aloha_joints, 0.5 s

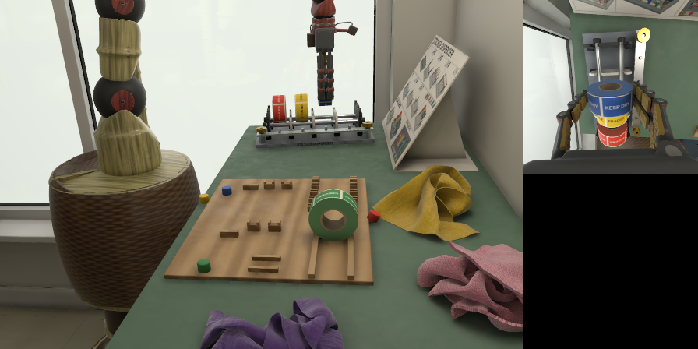R joints -35 9 24 86 1 60 -156, 501 340 137, -1 1 -100, 18 -98 -2, 85. Torso joints 91. Camera 690 -1101 450, -25 90 -36, 97 24 -7
[-0.616, 0.164, 0.426, 1.497, 0.020, 1.051, -2.721, 0.64, 0.091]

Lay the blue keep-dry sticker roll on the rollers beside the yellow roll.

[-0.622, 0.178, 0.456, 1.516, 0.011, 0.991, -2.710, 0.60, 0.091]
